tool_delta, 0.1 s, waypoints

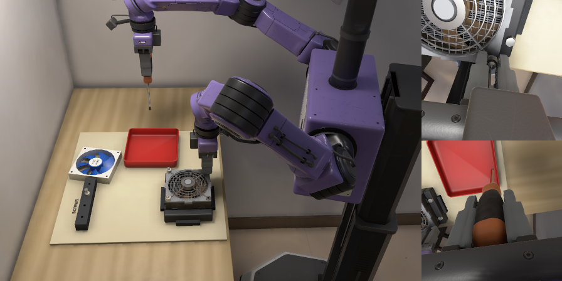R -171 683 1146, 1 100 -1, -4 1 100, 30. L 7 864 927, 0 100 0, -5 0 100, 13. Camera 948, 1 64 77, 100 -2 0

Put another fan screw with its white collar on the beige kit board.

R500500499500500500491 L501500500500500499496
